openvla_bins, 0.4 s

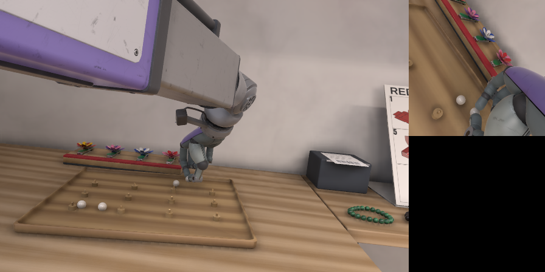R -30 97 683, -9 98 16, -42 -19 89, 0, tips 18 36 104, 20 57 103, 7 34 79, -8 30 71, -17 31 64. Base. Camera 225, 9 -98 -16

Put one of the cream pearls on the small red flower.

121 94 147 126 149 130 0 128 128 128 128 128 128 128 128 128 128 128 128 128 128 128 128 128 128
